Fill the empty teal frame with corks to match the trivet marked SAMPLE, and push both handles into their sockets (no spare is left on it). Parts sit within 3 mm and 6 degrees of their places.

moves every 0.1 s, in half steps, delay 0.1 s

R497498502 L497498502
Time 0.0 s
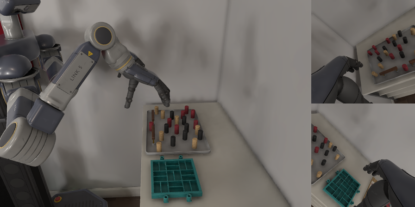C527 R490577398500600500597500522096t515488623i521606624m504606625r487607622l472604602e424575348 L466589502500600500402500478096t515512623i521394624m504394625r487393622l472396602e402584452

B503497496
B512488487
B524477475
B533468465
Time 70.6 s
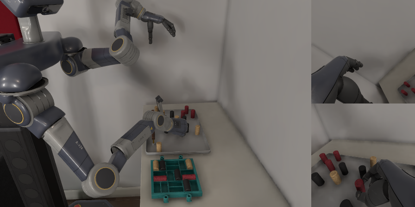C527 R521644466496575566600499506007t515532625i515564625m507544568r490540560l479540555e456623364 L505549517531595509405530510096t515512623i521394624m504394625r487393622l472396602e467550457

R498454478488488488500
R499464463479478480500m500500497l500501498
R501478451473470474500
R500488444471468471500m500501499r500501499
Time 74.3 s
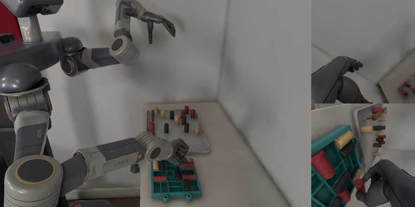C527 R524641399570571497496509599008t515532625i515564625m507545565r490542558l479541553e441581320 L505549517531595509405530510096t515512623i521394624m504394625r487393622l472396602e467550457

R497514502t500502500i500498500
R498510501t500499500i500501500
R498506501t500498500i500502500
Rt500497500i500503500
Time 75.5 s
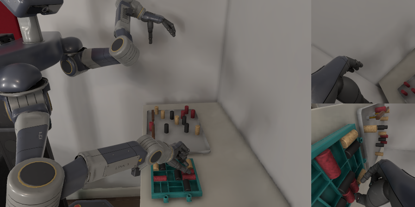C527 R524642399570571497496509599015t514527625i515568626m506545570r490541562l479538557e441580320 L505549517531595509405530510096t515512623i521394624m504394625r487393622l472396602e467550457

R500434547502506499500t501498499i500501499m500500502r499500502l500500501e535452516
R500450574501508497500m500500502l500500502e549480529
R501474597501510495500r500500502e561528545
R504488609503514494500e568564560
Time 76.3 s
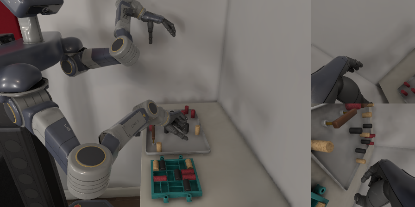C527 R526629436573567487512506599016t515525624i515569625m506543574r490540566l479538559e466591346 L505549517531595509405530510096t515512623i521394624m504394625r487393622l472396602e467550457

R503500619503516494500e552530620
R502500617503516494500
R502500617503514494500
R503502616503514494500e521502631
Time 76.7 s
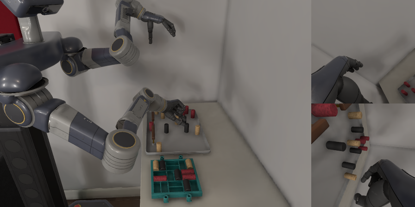C527 R527630462573565480524503597016t515525624i515569625m506543574r490540566l479539560e476596373 L505549517531595509405530510096t515512623i521394624m504394625r487393622l472396602e467550457

R502506615501514495500e510496631
R502510598501512495500e499496617
R502512578501508495500
R503510545502504496500
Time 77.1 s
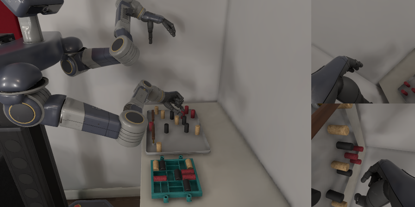C527 R528631483573563473533501594016t515525624i515569625m506543574r490540566l479539560e477596394 L505549517531595509405530510096t515512623i521394624m504394625r487393622l472396602e467550457

R502508515501502497500
R500504500
hold
R499500498
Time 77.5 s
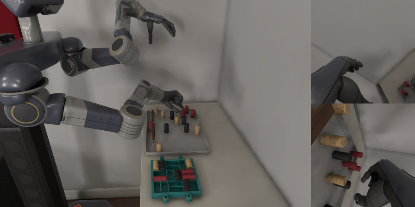C527 R528633489574561471536500593016t515525624i515569625m506543574r490540566l479539560e475596401 L505549517531595509405530510096t515512623i521394624m504394625r487393622l472396602e467550457

hold
hold
hold
R498498497
R500498496
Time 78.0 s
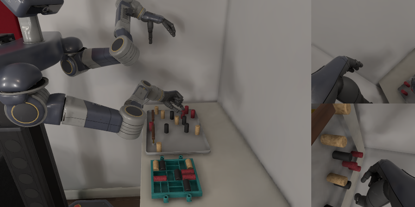C527 R528633489574561472536500593016t515525624i515569625m506543574r490540566l479539560e475596401 L505549517531595509405530510096t515512623i521394624m504394625r487393622l472396602e467550457

R500498496
hold
hold
hold
Le512518512
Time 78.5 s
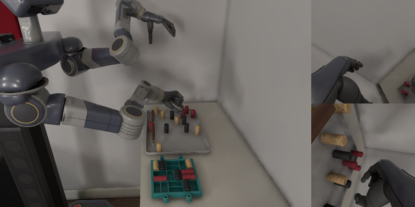C527 R529633489574561472536500593016t515525624i515569625m506543574r490540566l479539560e475596401 L505549517531595509405530510096t515512623i521394624m504394625r487393622l472396602e467550457

Le523534528
Le524538530
hold
hold
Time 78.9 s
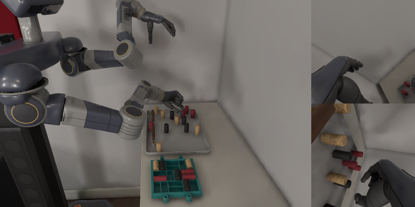C527 R529633489574561472536500593016t515525624i515569625m506543574r490540566l479539560e475596401 L505549517531595509405530510096t515512623i521394624m504394625r487393622l472396602e471555461

hold
B499502500
B492509503
B482519506
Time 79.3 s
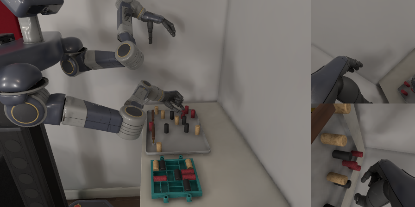C527 R528633489574562472536500593016t515525624i515569625m506543574r490540566l479539560e474596402 L505549517531595509405530510096t515512623i521394624m504394625r487393622l472396602e470556464

B475527508
B475526508
B483518506
hold
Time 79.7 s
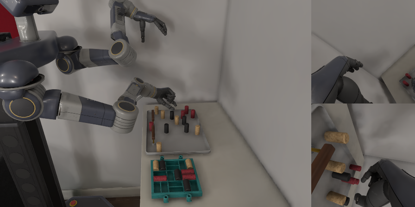C527 R515633504575561473533501594016t515525624i515569625m506543574r490540566l479539560e465596415 L491548532531595510405530507096t515512623i521394624m504394625r487393622l472396602e459555476

hold
hold
hold
hold
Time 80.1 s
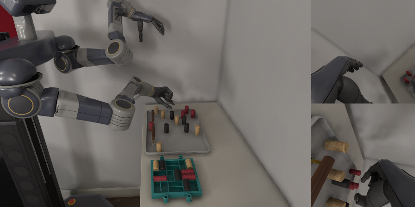C527 R517634502574562474534500594016t515525624i515569625m506543574r490540566l479539560e465596414 L493549530530595510405529508096t515512623i521394624m504394625r487393622l472396602e459556475

hold
hold
hold
hold
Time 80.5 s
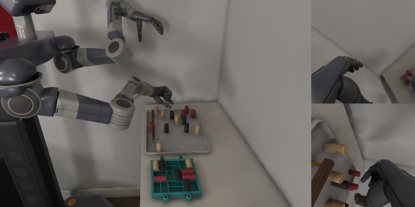C527 R516633504575561474533500594016t515525624i515569625m506543574r490540566l479539560e465596415 L491549532531595510405530508096t515512623i521394624m504394625r487393622l472396602e459556475

hold
R498504497
R500508496
R500516496
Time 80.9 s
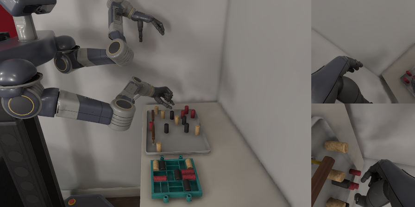C527 R516634503574561474533500594016t515525624i515569625m506543574r490540566l479539560e465596414 L492549531530595510405530508096t515512623i521394624m504394625r487393622l472396602e459556475

R500524496
R498532497
R497536499
R497536499
